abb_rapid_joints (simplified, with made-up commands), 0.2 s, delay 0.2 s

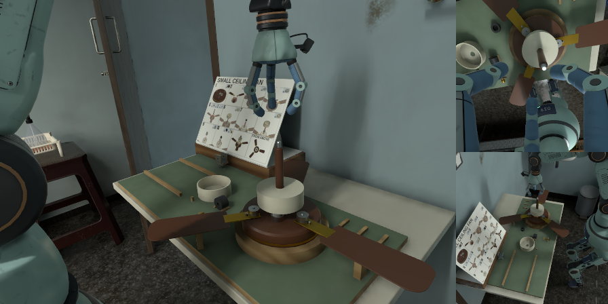R joints 13 9 95 2 67 130, 442 -99 1071, 0 -1 -100, -80 -59 0, 59, tips 0 -43 147, 30 17 147, -30 17 147. Torso joints 239. Base. Camera -77 -395 1198, 72 60 -35, 62 -78 -8
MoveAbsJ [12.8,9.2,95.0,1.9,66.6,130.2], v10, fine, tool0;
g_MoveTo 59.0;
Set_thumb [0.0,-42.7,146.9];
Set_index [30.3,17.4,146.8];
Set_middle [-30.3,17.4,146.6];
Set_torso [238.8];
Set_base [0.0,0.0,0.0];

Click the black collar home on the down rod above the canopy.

MoveAbsJ [3.5,16.5,80.1,0.6,74.0,117.2], v300, fine, tool0;
g_MoveTo 40.5;
Set_thumb [0.0,-31.8,146.4];
Set_index [23.2,13.4,146.4];
Set_middle [-23.4,13.5,146.1];
Set_base [0.1,0.2,0.0];
